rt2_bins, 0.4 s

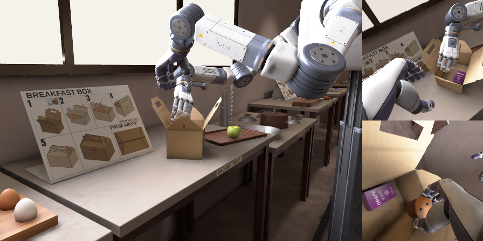R 590 71 933, 30 19 -93, -42 91 5, 43, tips 15 17 124, 20 74 125, 4 76 125, -13 73 122, -28 72 109. L 566 261 1081, -16 -31 -94, -75 65 -8, 59, tips 15 -10 125, 21 -84 126, 4 -84 125, -12 -85 122, -27 -87 109. Base. Camera 457 1116 1138, 12 -97 -19, -99 -12 0

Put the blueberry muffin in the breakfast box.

0 128 128 75 128 128 128 180 128 128 128 128 128 128 128 128 128 128 128 128 128 128 128 128 128 128 128 128 128 97 128 128 128 128 128 128 128 128 128 128 128 128 128 128 128 128 128 128
